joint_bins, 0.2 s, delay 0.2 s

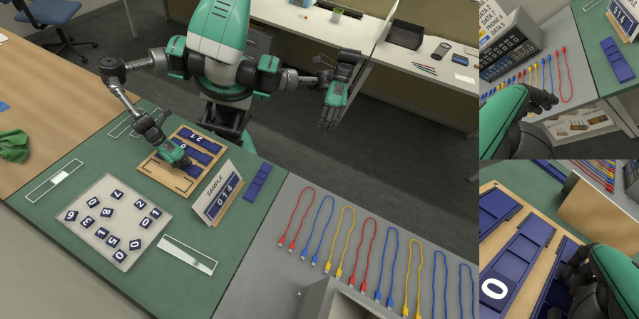R joints 117 45 -96 99 114 -56 -26, 551 -48 15, -8 2 -100, 25 97 0, 25, tips 17 19 106, 16 74 107, 6 43 73, -10 40 64, -22 40 56. L joints 131 123 -57 124 109 -100 6, 301 459 215, 0 0 -100, -100 0 0, 96, tips 15 12 123, 21 -106 124, 4 -106 125, -13 -107 122, -28 -104 102. Torso joints 84. Base. Camera 1047 261 821, -59 -8 -81, -25 96 9

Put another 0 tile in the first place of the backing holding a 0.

138 133 125 123 118 129 158 65 128 128 128 128 128 128 128 128 128 128 128 128 128 128 129 128 128 128 128 128 128 128 255 128 128 128 128 128 128 128 128 128 128 128 128 128 128 128 128 128 128 128
